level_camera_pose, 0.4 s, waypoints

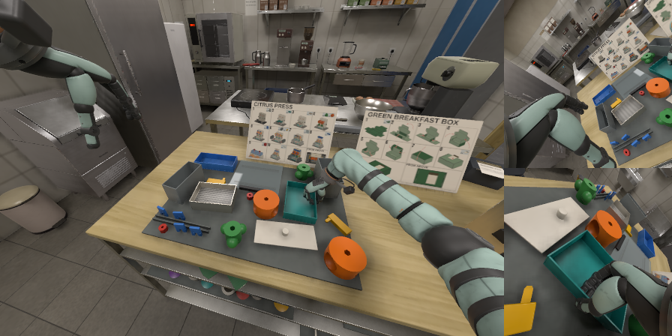R 239 511 420, 23 97 -6, -94 24 23, 8, tips 13 28 105, 18 47 105, 4 49 105. L -220 118 253, 0 100 0, -3 0 -100, 81, tips 13 10 103, 18 -89 104, 3 -90 105. Base. Camera 546, 0 63 78, 100 0 0
R560628355523597494406524523008t500500500i500500500m500500500 L445530313500600500497500400081t500500500i500500500m500500500 B500500500

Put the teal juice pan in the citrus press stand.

R560628355523597494406524523000t500506500i500495500m500494500 L445529313500600500497500400081
